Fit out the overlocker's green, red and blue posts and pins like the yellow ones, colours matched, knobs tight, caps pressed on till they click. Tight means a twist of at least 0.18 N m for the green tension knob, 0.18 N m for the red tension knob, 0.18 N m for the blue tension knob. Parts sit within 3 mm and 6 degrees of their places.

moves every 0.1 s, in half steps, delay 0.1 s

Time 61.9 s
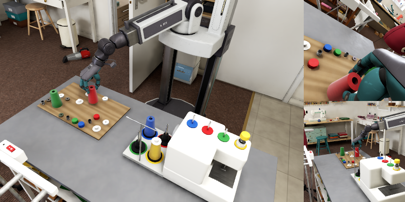C541 R432671465500600500422500438032t515521622i524569623m507568622r492528566l483531557e471616500

R552444440500482500500
R561450430500480500500
R566454425500480500500
R568458425500480498500
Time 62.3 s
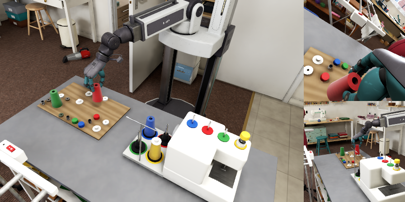C541 R444659452499600500431500427032t516521622i524569623m507568622r492528564l483531556e480604490

R568460425500480498500
R570462426500480498500
R574466428500480498500
R577468431498480498500
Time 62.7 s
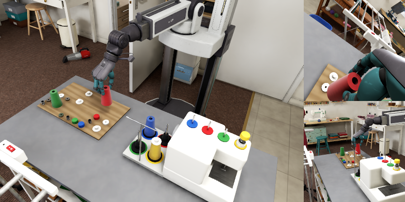C541 R457651438500600501441500419032t516521622i524569623m507568622r492528564l483531556e487599481

R582470434498478498500
R587474440500478500500
R590478445500480500500
R595480450500480498500
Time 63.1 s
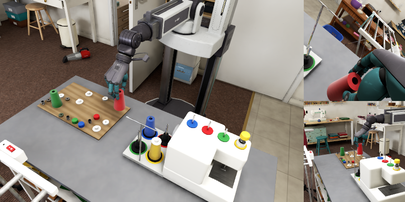C541 R477644423499600501456500410032t516521622i524569623m507568622r492528564l483531556e501593470

R595484454498480498500
R598488458498480498500
R599492464500480498500
R598496466500480498500
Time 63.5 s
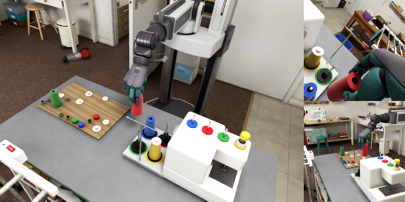C541 R496641415499600500467500405032t516521622i524569623m507568622r492528564l483531556e512591465

R594500469500482498500
R588506470500486498500
R581514473500488498500
R560526481
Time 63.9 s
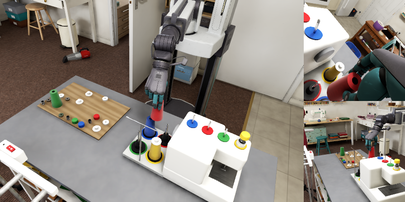C541 R518642407499600500481500402032t516521622i524569623m507568622r492528564l483531556e528592458

R534532488
R513522494
hold
R498500500
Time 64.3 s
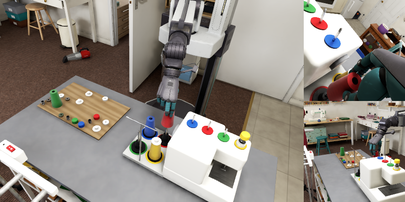C541 R525647405500600500482500402032t516521622i524569623m507568622r492528564l483531556e532595457

hold
hold
R498502500
R500504500
R500508500
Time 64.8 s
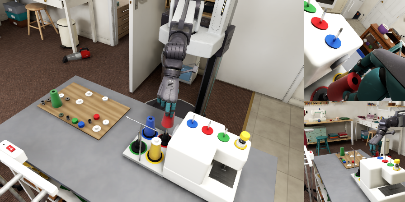C541 R526647405500600500482500402032t516521622i524569623m507568622r492528564l483531556e532596457

R498514500
R496516501
R496518501
R498530500
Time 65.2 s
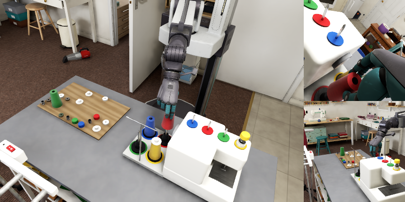C541 R526650405500600500482500402032t516521622i524569623m507568622r492528564l483531556e532599457

R498542500
R498550500
R498552500
R498552500
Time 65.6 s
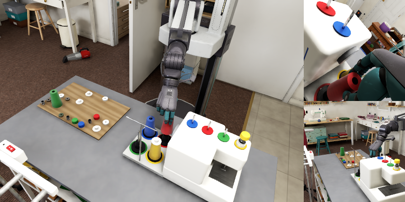C541 R526661405500600500482500402032t516521622i524569623m507568622r492528564l483531556e532607457

R498552500
R498548500
R498542500
R498532500
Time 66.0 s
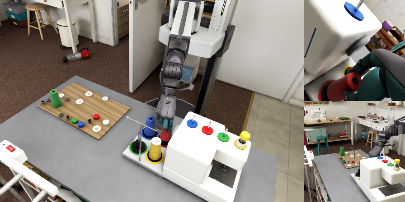C541 R526671405500600500482500402032t516521622i524569623m507568622r492528564l483531556e532615457

R498520500
R498510500
hold
hold
Rt501506499i499496499m500498499
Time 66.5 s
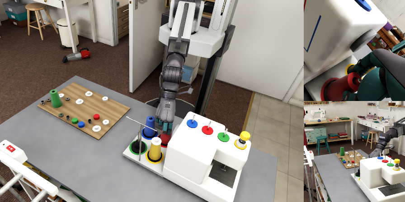C541 R526674405500600500482500402033t515521622i524569623m507569622r492528564l483531556e532618457

Rt500499500i500499500m500499500r500500499
Ri500501500m500501500r500500499
R498496500r499500500
R498478500t501500500i500501500m500502500r499500500
R496456501t500499500i500501500r501500500
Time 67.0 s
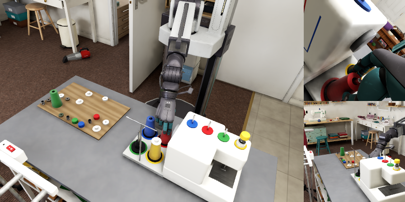C541 R526673405500600500482500402036t515519622i524570623m507570622r492528564l483531556e532617457

R492446503500502500500t500496500i500505500m500505500r500500501l500500501
R481448509500504500500t500493500i500511500m500509501r500501506l500500505
R456458524500512500500t500490500i500513500m500512501l500501510
R426468538500520500500m500510500r499502509l500500507
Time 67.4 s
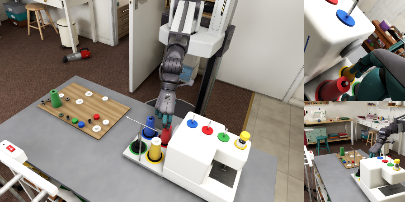C541 R522661407500600500478500402051t516513622i524580624m507579623r492529569l483531561e530608459

R407478545500526498500l500500506
R399486547500528500500t499500500r499502505l500500505
R395492547500528500500r500501503
R394496545502528500500t500501500r500501502
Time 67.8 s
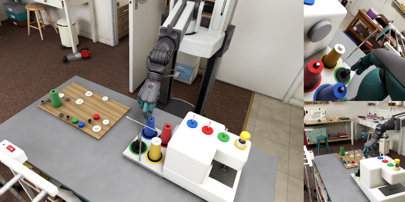C541 R502658417500600499460500408060t515510622i524585623m507585623r491531577l482531568e518605467

R394498544502528502500l500501502
R392500542500530502500
R390502542500530502500l500501502
R390504542500528502500
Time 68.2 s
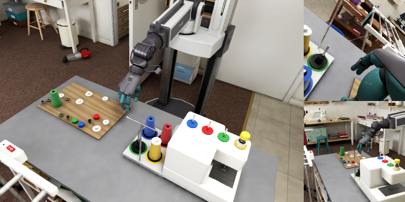C541 R480657426501600499442500419060t515510622i524585623m507585623r491531578l482531569e505604473

R391506540500528502500
R391508540500528500500l500501501
R391508540502528500500
R391508540502528502500
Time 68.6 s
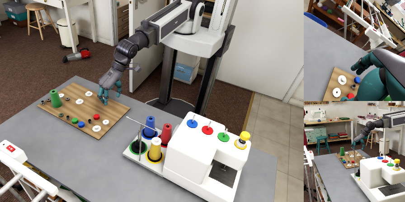C541 R457659435501600499427500432060t515510622i524585623m507585623r491532578l482532570e490605476

R391508540500528502500
R391508540500530502500
R391508540500530502500
R393508540502528502500
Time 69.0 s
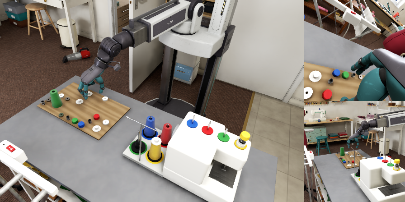C541 R438660443501600499415500447060t515510622i524585623m507585623r491532578l482532570e478606478

R393508540502528502500
R395510537500528502500
R397510537500526502500
R401512536500526500500
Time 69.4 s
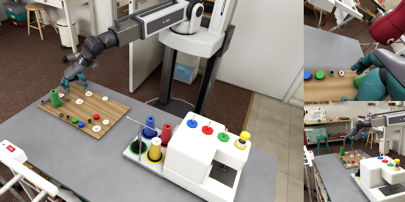C541 R413661452500600500406500467060t515510622i524585623m507585623r491532578l482532570e457608480

R404514534500526500500
R408518533500524502500
R412520532502514502500
R418524529502506502500
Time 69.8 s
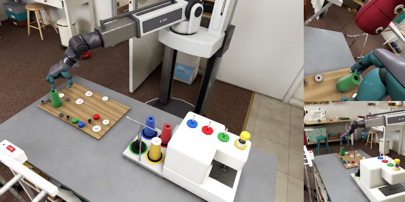C541 R396664459500600499402500482060t515510622i524585623m507585623r491532578l482532570e445610481

R437530522
R458532514
R479520508
hold
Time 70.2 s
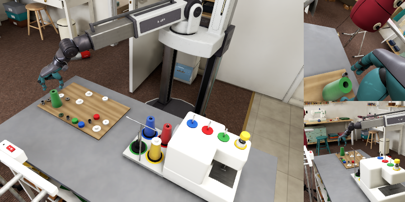C541 R384670463500600500402500483060t515510622i524585623m507585623r491532578l482532570e432616484

hold
hold
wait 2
R502502498
hold
